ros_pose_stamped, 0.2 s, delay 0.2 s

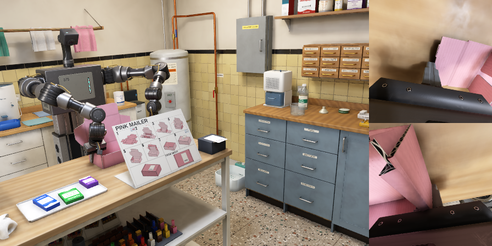R 482 -119 22, -44 0 -90, -1 -100 0, 9. L 518 278 35, 3 -7 -100, 0 -100 7, 0. Base. Camera 1968 -767 643, -72 64 -28, 68 73 -5
right_pose: {position: {x: 0.4825, y: -0.1190, z: 0.0222}, orientation: {x: -0.974, y: 0.003, z: 0.228, w: 0.000}}
right_gripper: {position: 0.0091}
left_pose: {position: {x: 0.5181, y: 0.2782, z: 0.0351}, orientation: {x: 0.999, y: -0.002, z: 0.015, w: 0.037}}
left_gripper: {position: 0.0000}
base: {forward: 0.0000, left: 0.0000, turn_left: 0.000}

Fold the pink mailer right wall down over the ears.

right_pose: {position: {x: 0.4799, y: -0.1194, z: 0.0157}, orientation: {x: -0.969, y: 0.002, z: 0.248, w: 0.000}}
right_gripper: {position: 0.0083}
left_pose: {position: {x: 0.5201, y: 0.2453, z: 0.0621}, orientation: {x: 0.987, y: -0.003, z: 0.014, w: 0.162}}
